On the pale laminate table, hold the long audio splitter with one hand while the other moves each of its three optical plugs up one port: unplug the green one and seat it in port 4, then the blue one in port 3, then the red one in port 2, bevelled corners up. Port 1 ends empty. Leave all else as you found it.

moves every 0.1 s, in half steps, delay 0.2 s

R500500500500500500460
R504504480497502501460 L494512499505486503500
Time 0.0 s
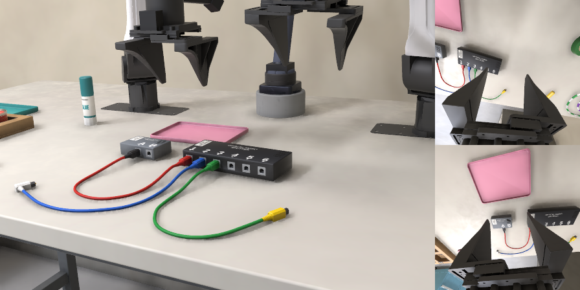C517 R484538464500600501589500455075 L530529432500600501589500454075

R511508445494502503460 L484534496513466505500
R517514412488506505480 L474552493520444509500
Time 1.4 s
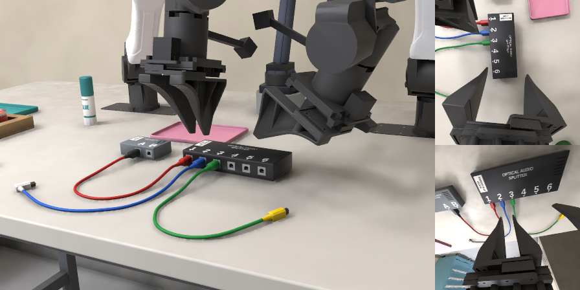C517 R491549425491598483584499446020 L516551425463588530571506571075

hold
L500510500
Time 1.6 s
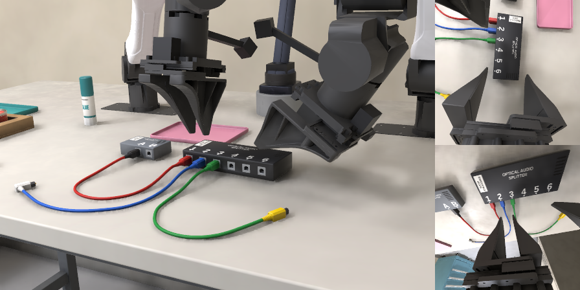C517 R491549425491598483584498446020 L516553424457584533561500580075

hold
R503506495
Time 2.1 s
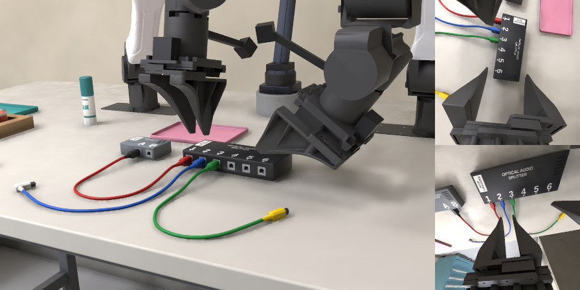C517 R491549425491598483584498446020 L515554423456583533557497582075

L501536507498496499500
R504510497 L498562512495496497500
R514528494500504504500 L500568513496496495500
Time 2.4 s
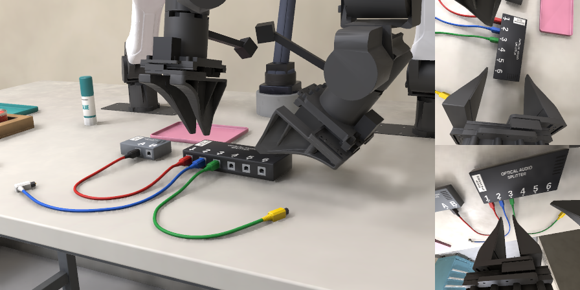C517 R491549425491598482584498446020 L515554423456583533557497582075

R524548490499504506500 L498552508
R523554492 L500532504
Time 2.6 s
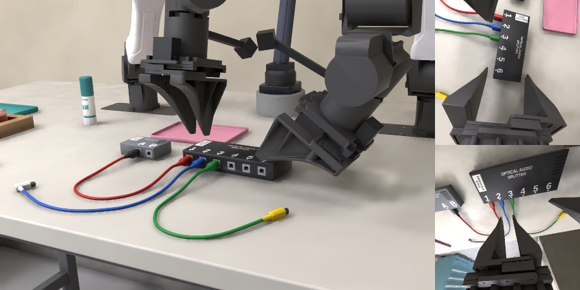C517 R491549425491598483584498446020 L515558424455584531556499583075

R513550498
R504538502 L502514505
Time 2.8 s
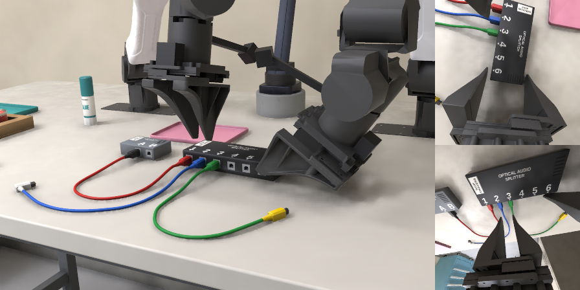C517 R493551424489598482584499445020 L515562425456584530555499583075

R501528503
hold
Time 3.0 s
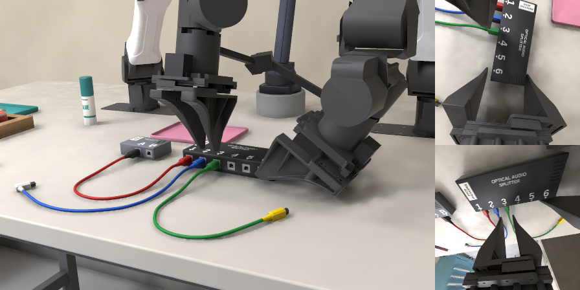C517 R494554423489598481584499445020 L515563424455584530555500583075

L502510505501500498477
hold
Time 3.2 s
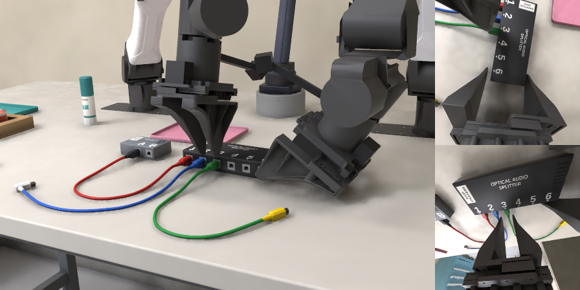C517 R494556423489598481584499445020 L515564425455584530555500583075

hold
hold
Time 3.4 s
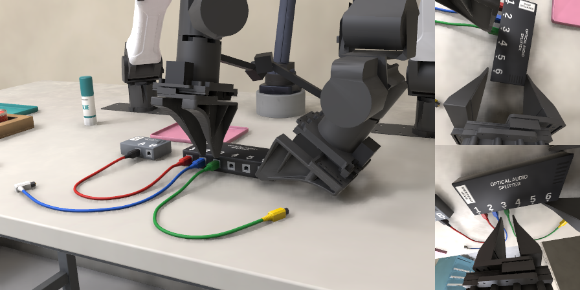C517 R494556423489598481584499445020 L515564425455584530555500583062

L507512504500500496500
L526530502498500483500
L550550504495502468490
L575574508491502452500
L598598511489504440500
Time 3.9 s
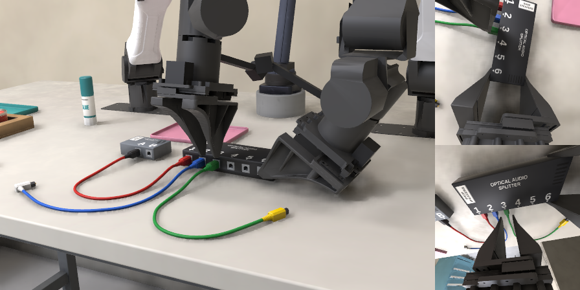C517 R494556423489598481584499445020 L515564424456585530555500583060

L621622515486504424500
L643642517484506410500
